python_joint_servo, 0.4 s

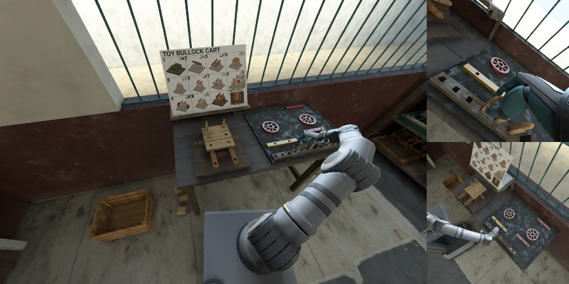R joints 58 54 16 61 29 59 -72, 492 -333 849, -4 20 -98, 98 20 0, 12, tips 13 21 104, 13 54 106, 6 36 62. Torso joints 479. Base. Camera 17 155 1448, 65 -2 -76, -3 -100 0
arm.servo_j([1.019, 0.951, 0.271, 1.064, 0.504, 1.037, -1.248])
arm.gripper.move(0.012)
arm.move_thumb(0.013, 0.021, 0.104)
arm.move_index(0.013, 0.054, 0.106)
arm.move_middle(0.006, 0.036, 0.062)
torso.move(0.479)
base.move(0.000, 0.000, 0.000)

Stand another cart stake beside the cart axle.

arm.servo_j([1.022, 0.970, 0.274, 1.077, 0.508, 1.009, -1.269])
arm.gripper.move(0.000)
arm.move_thumb(0.013, 0.028, 0.105)
arm.move_index(0.014, 0.043, 0.105)
arm.move_middle(0.005, 0.037, 0.062)
